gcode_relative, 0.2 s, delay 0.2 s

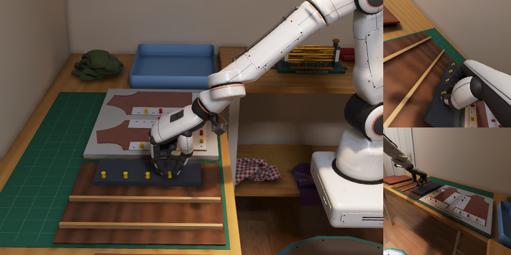R 620 106 46, 4 -12 -99, 100 0 4, 0, tips 21 52 176, 23 80 177, 9 62 101, -14 57 90, -30 55 81. Base. Camera 562 1293 785, 0 -89 -46, -100 0 1

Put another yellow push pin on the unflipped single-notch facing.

G91 G1 X0.1 Y-23.5 Z21.0
M100 (middle) 0.1 0.5 -2.4
M100 (ring) 0.1 0.6 -2.5
M100 (little) -0.7 0.9 -2.7
